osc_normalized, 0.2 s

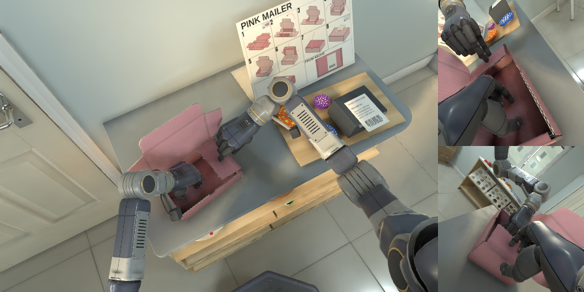R 531 -85 78, 6 39 -92, -21 91 37, 23, tips 15 20 124, 15 72 125, 6 43 74, -10 40 66, -21 39 59. L 510 51 16, 0 1 -100, -21 98 1, 19, tips 16 -20 124, 16 -65 124, 6 -43 73, -10 -41 64, -21 -39 58. Base. Camera 166 83 915, 43 -17 -89, -46 -88 -6

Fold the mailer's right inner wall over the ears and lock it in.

[-0.007, 0.029, -0.075, 0.001, 0.001, 0.002, 0.52, 0.000, 0.000, 0.000, 0.000, 0.000, 0.000, 0.000, 0.000, 0.000, 0.000, 0.000, 0.000, 0.000, 0.000, 0.000, 0.000, 0.000, 0.000, 0.000, 0.000, 0.000, 0.56, 0.000, 0.000, 0.000, 0.000, 0.000, 0.000, 0.000, 0.000, 0.000, 0.000, 0.000, 0.000, 0.000, 0.000, 0.000, 0.000, 0.000, 0.000]
